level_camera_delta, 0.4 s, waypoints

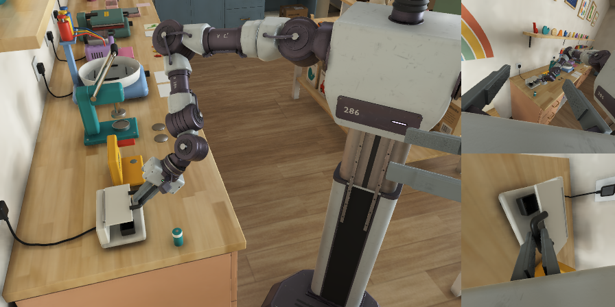R -266 750 763, -71 68 -20, -65 -73 -18, 12. L 235 311 407, -84 7 53, 53 11 84, 104. Camera 1733, 0 61 80, 100 0 0

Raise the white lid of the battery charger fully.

R495469498500500500499 L500500500500500500500
